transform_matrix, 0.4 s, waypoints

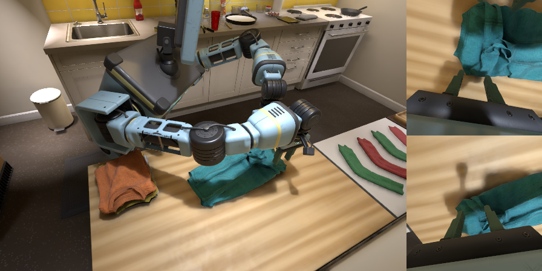R 639 -38 85, -2 0 -100, -68 -73 1, 46. L 542 63 83, 3 -5 -100, -69 -73 2, 46. Base. Camera 548 -615 648, -27 68 -68, 92 40 4
right matrix: 0.730 -0.683 -0.018 0.639 -0.683 -0.730 -0.002 -0.038 -0.012 0.013 -1.000 0.085; gripper: 0.046
left matrix: 0.725 -0.688 0.034 0.542 -0.686 -0.726 -0.054 0.063 0.062 0.016 -0.998 0.083; gripper: 0.046
base: 0.000 0.000 0.000

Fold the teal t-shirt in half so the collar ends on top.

right matrix: 0.778 -0.628 -0.005 0.652 -0.628 -0.778 0.010 -0.027 -0.011 -0.005 -1.000 0.082
left matrix: 0.775 -0.630 0.053 0.539 -0.628 -0.777 -0.047 0.066 0.071 0.003 -0.997 0.080
base: 0.000 0.000 0.001
